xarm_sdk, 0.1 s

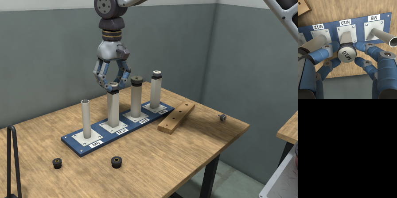R 917 217 941, -1 0 -100, 13 99 0, 29, tips 19 -22 146, 18 23 146, -18 23 147, -18 -22 146. Base. Camera 318 695 1261, 60 -67 -44, -72 -69 6
arm.set_servo_cartesian([917.3, 217.5, 940.7, -179.9, -0.6, 172.3])
arm.set_gripper_position(194)
arm.move_thumb(19.0, -22.2, 146.2)
arm.move_index(18.4, 22.7, 146.4)
arm.move_middle(-18.4, 22.5, 146.7)
arm.move_ring(-18.4, -22.4, 146.2)
base.move(0.0, 0.0, 0.0)

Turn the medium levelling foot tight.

arm.set_servo_cartesian([917.2, 217.4, 941.1, -179.8, -0.5, 203.8])
arm.set_gripper_position(195)
arm.move_thumb(19.0, -22.3, 146.1)
arm.move_index(18.4, 22.4, 146.5)
arm.move_middle(-18.4, 21.9, 146.0)
arm.move_ring(-18.4, -22.5, 146.1)
